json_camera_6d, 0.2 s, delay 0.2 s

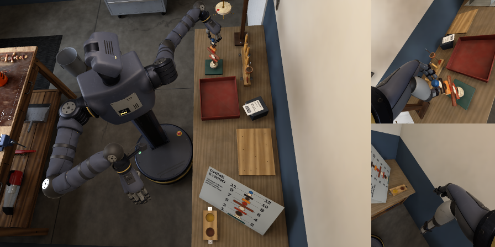R -179 258 1072, 11 38 92, 43 81 -39, 96, tips 15 -12 123, 21 106 124, 4 106 125, -13 107 122, -28 104 102. L 177 -537 1651, 11 38 92, -81 -51 31, 24, tips 15 -27 123, 24 -66 125, 6 -67 124, -10 -42 58, -22 -40 53. Camera 2424, -12 -38 -92
{"right": {"position": [-0.179, 0.258, 1.072], "rotation": [0.897, -0.436, 0.070, 0.427, 0.815, -0.392], "gripper": 0.096, "thumb": [0.015, -0.012, 0.123], "index": [0.021, 0.106, 0.124], "middle": [0.004, 0.106, 0.125], "ring": [-0.013, 0.107, 0.122], "little": [-0.028, 0.104, 0.102]}, "left": {"position": [0.177, -0.537, 1.651], "rotation": [-0.582, 0.774, -0.249, -0.805, -0.506, 0.309], "gripper": 0.024, "thumb": [0.015, -0.027, 0.123], "index": [0.024, -0.066, 0.125], "middle": [0.006, -0.067, 0.124], "ring": [-0.010, -0.042, 0.058], "little": [-0.022, -0.040, 0.053]}}

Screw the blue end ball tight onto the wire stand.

{"right": {"position": [-0.179, 0.259, 1.072], "rotation": [0.897, -0.436, 0.069, 0.427, 0.815, -0.392], "gripper": 0.096, "thumb": [0.015, -0.012, 0.123], "index": [0.021, 0.106, 0.124], "middle": [0.004, 0.106, 0.125], "ring": [-0.013, 0.107, 0.122], "little": [-0.028, 0.104, 0.102]}, "left": {"position": [0.177, -0.537, 1.651], "rotation": [0.163, 0.903, -0.397, -0.980, 0.194, 0.037], "gripper": 0.027, "thumb": [0.015, -0.026, 0.124], "index": [0.024, -0.068, 0.126], "middle": [0.006, -0.068, 0.125], "ring": [-0.010, -0.041, 0.064], "little": [-0.021, -0.039, 0.058]}}
